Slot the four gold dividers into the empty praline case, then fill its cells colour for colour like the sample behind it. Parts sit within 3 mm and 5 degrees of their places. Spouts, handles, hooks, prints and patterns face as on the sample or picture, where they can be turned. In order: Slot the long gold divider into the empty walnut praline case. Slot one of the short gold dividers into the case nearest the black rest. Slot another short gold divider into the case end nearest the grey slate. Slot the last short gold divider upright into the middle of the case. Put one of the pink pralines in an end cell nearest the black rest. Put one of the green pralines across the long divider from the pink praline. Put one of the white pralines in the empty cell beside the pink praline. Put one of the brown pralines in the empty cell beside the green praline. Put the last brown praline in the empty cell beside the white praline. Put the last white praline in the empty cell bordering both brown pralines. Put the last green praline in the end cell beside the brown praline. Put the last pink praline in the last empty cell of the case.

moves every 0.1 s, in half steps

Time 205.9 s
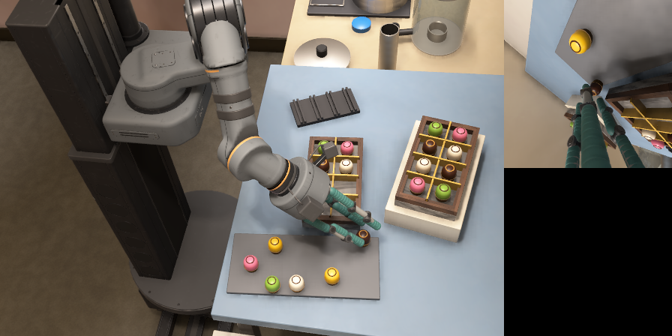C553 R527762401568573489428568512037e470663449

R508514498
R504508498
hold
hold
R498500500500500500489
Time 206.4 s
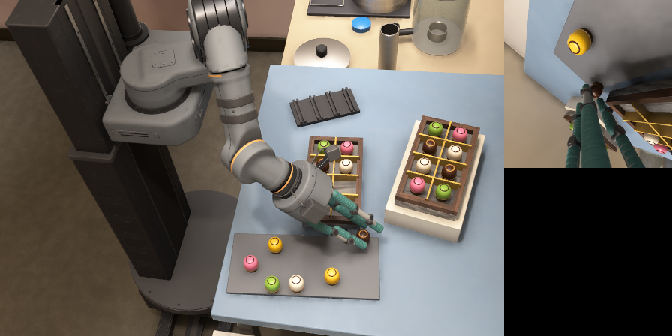C553 R528763401568573489428569512037e471665448

hold
hold
hold
hold
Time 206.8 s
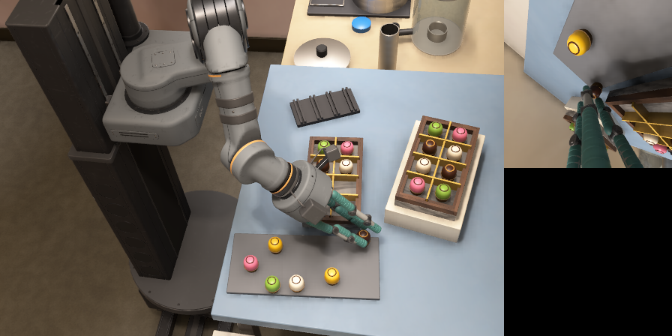C553 R528763401568573489428569512029e470665448

hold
hold
hold
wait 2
R500486500
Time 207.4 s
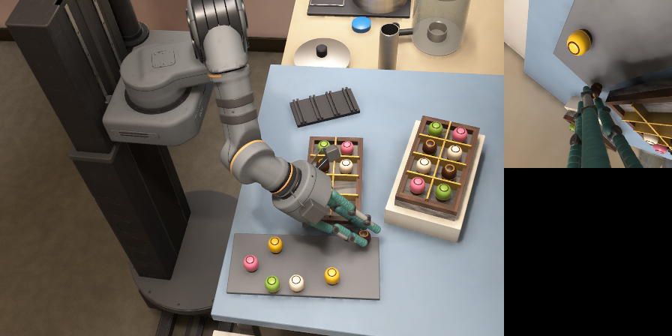C553 R528763401568573489428569512027e470665448

R500468502
R500446508
R497436518
R491450544
